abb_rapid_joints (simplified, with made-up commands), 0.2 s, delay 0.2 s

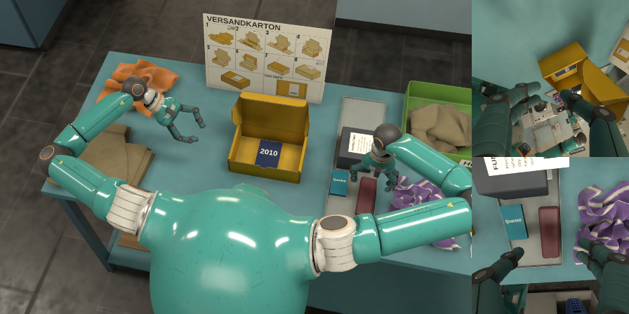R joints 69 89 -67 122 -90 76 -38, 368 -332 910, -1 1 -100, -4 -100 0, 83, tips 0 -51 145, 12 50 147, -12 49 146. L joints 38 72 -23 108 -65 72 2, 411 213 968, 0 -71 -70, 86 -36 36, 29, tips 0 24 145, 12 -23 146, -12 -23 146. Torso joints 478. Base. Camera -466 -176 2287, 52 16 -84, 22 -97 -5
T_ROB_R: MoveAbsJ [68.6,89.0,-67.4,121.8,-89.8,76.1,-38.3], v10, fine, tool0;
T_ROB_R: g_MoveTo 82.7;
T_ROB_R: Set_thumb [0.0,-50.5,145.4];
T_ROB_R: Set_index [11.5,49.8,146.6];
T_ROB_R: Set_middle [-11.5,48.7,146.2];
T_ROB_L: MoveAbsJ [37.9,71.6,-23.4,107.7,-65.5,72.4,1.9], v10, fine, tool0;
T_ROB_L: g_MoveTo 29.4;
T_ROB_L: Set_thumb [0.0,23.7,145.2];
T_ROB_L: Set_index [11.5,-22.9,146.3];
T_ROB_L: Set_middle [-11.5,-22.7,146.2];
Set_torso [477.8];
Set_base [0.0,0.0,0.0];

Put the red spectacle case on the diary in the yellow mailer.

T_ROB_R: MoveAbsJ [62.5,84.4,-70.4,119.3,-97.9,70.5,-36.3], v200, fine, tool0;
T_ROB_R: g_MoveTo 71.1;
T_ROB_R: Set_thumb [0.0,-46.3,145.4];
T_ROB_R: Set_index [11.5,41.7,146.6];
T_ROB_R: Set_middle [-11.5,41.7,146.2];
T_ROB_L: MoveAbsJ [37.9,71.6,-23.3,107.7,-65.5,72.4,1.9], v10, fine, tool0;
T_ROB_L: Set_thumb [0.0,23.3,145.1];
T_ROB_L: Set_index [11.5,-22.2,146.2];
T_ROB_L: Set_middle [-11.5,-22.1,146.1];
Set_base [0.1,0.0,0.0];
